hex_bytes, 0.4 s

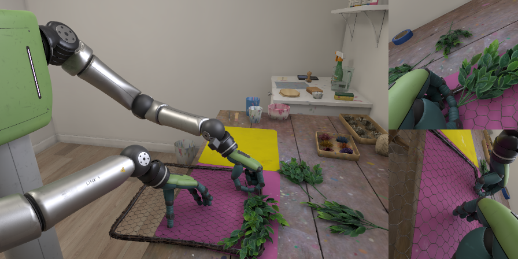R -31 474 584, 24 96 -17, 71 -5 70, 96, tips 15 -12 123, 21 102 125, 4 106 125, -13 107 122, -28 104 102. L 157 484 673, 4 96 -27, -97 10 22, 0, tips 18 -37 105, 20 -50 107, 6 -43 71, -10 -40 63, -21 -39 57. Camera 1293, -1 37 93, 100 2 0

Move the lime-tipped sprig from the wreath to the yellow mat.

80080080080080080018B80080080080080080080080080080080080080080080086480667B800800800FEF8008008007F78138008017F87CD8018057DB8037EA7DB
